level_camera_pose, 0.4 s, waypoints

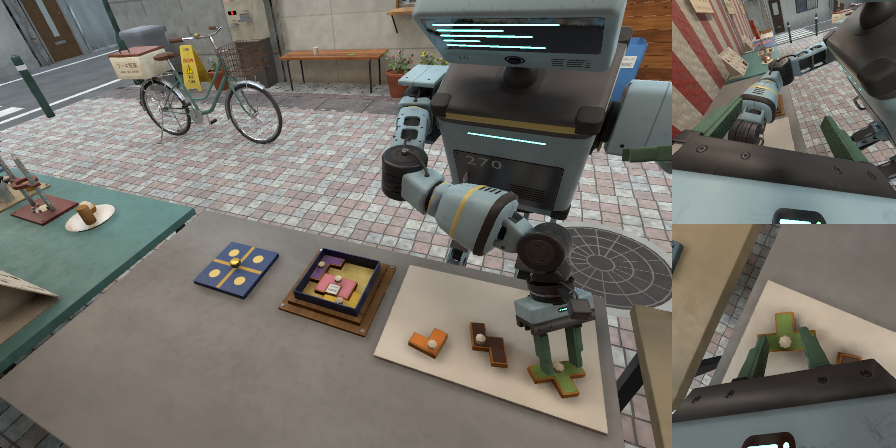R 324 603 340, 11 86 -49, -98 1 -21, 44. L 440 304 508, -86 23 47, 52 43 74, 110. Camera 651, -7 61 79, 99 11 0
R581651335511586451402501479044 L610576377414523547552543574110

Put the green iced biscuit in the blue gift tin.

R581653334511586451402501479032
